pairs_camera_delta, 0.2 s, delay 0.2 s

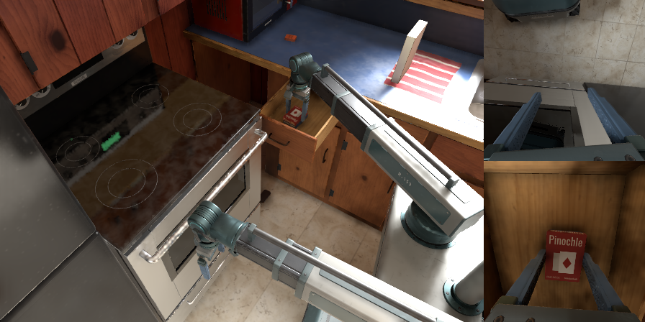R 213 -186 1435, 3 65 76, -77 -47 43, 61. L -80 291 1043, 3 65 76, -41 70 -58, 80. Camera 1012, -3 -65 -76

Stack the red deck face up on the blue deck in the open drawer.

R: position x=+0 y=+0 z=+0 rotation rx=-0.1 ry=-0.3 rz=-0.4 grip=+18 | L: position x=+0 y=+0 z=+1
